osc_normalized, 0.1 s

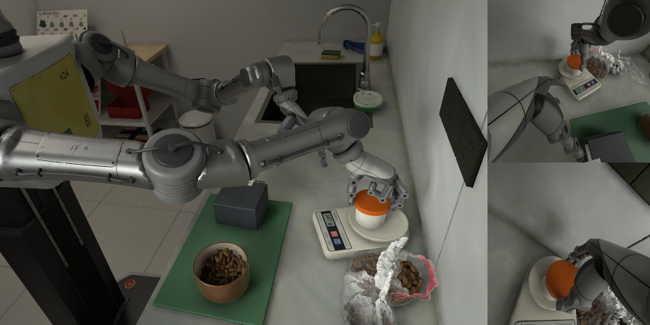R 841 18 104, 1 0 -100, 99 -11 1, 75, tips 11 5 134, 27 96 136, 7 96 135, -11 46 60. L 638 131 149, -33 -56 -76, -93 7 36, 85, tips 9 10 133, 28 -143 117, 5 -40 74, -10 -38 68. Base. Camera 703 -651 686, -20 80 -57, 98 17 -10

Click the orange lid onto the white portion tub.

[0.000, 0.000, 0.000, 0.000, 0.000, 0.000, -0.46, 0.000, 0.000, 0.000, 0.000, 0.000, 0.000, 0.000, 0.000, 0.000, 0.000, 0.000, 0.000, 0.000, 0.000, 0.000, 0.000, 0.000, 0.000, -0.65, 0.000, 0.000, 0.000, 0.000, 0.000, 0.000, 0.000, 0.000, 0.000, 0.000, 0.000, 0.000, 0.000, 0.000, 0.000]
